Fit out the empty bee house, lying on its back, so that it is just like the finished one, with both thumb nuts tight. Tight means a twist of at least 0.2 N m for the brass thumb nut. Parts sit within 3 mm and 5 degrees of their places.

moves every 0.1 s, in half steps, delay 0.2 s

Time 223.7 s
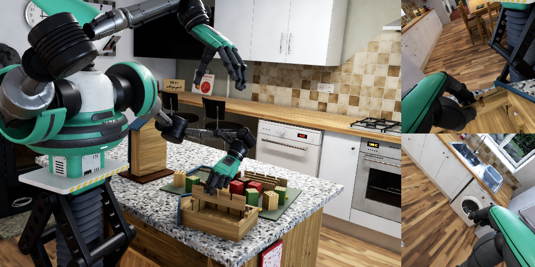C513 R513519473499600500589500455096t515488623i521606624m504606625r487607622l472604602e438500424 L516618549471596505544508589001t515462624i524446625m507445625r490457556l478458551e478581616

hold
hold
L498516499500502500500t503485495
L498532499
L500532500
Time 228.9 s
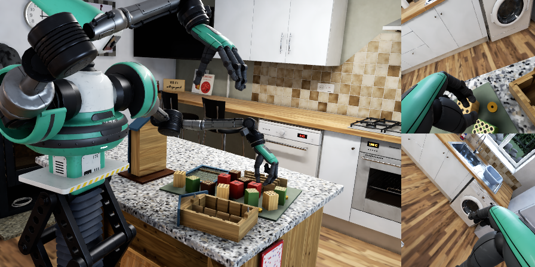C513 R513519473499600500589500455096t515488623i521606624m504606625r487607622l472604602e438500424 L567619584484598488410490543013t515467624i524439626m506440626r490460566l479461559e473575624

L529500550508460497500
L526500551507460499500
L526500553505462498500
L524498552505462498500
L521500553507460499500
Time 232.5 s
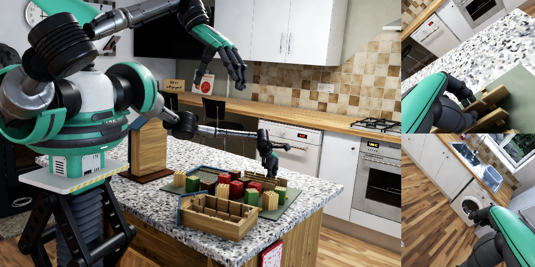C513 R513519473499600500589500455096t515488623i521606624m504606625r487607622l472604602e438500424 L585635642501600500450501413006t515464624i524443626m506443626r490460566l479461559e487575613

Lt500498499i499502499m500502499
Lt501491496i499504497m499503497r500500499l500500499
Lt502483494i498506497m499505496r500500497l501500497
Lt502482493i498508497m499507496
L499484497t501484494r500500497l501499497
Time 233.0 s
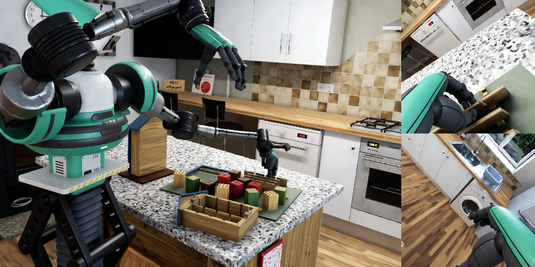C513 R513519473499600500589500455096t515488623i521606624m504606625r487607622l472604602e438500424 L585635642501600500450501413002t515462624i524445625m506445625r490460564l479461558e487575613

L500458496r500500497l501499497
L502434483
L503422462r500500497l500500498
L503428435e504488506
L504440415t502486495r500499497l500500498e509494495
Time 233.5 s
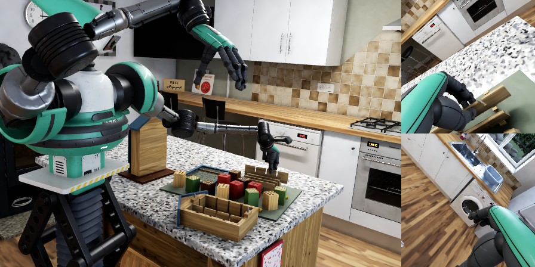C513 R513519473499600500589500455096t515488623i521606624m504606625r487607622l472604602e438500424 L586623638501600501450501413001t515461624i523445626m506445625r490460560l479460554e486573615

L502456401e511504486
L496470394
L488480392r499499499l500499499
L481486393
L473492396
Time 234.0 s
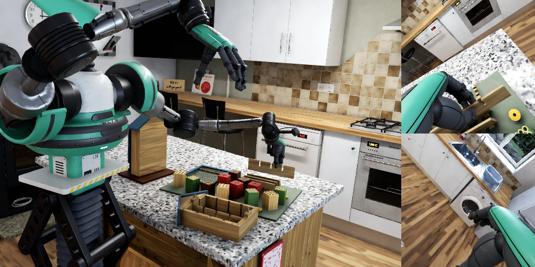C513 R513519473499600500589500455096t515488623i521606624m504606625r487607622l472604602e438500424 L585612612501600501450501413001t515461624i523445625m506445625r490459557l479460552e489575612

L466496397500500500500r500499499l500499499
L457498401
L449500404e496522480
L439500410e493520483
L432500416e490524484
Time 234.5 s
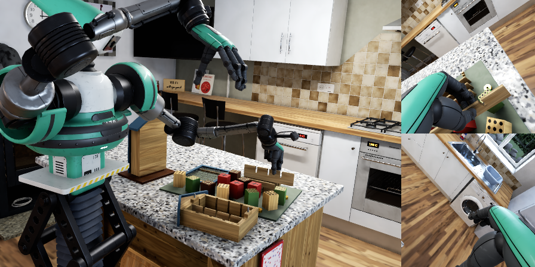C513 R513519473499600500589500455096t515488623i521606624m504606625r487607622l472604602e438500424 L575611586502600501450502413001t515461624i523445625m506445625r490458556l478458551e489581605

L430498424e490518488
L434500434e512466526
L439498443e533416552
L429500450e540398551
L415502450e540402533
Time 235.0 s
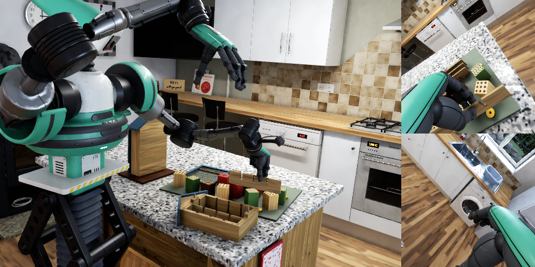C513 R513518473499600500589500455096t515488623i521606624m504606625r487607622l472604602e438500424 L558611566502600501450502414001t515461624i523445625m506445625r490458556l478458551e491576609

L409504453499498502500e536414518
L411506459e531428504
L429516472e520458496
L452528483e509486495
L475526492
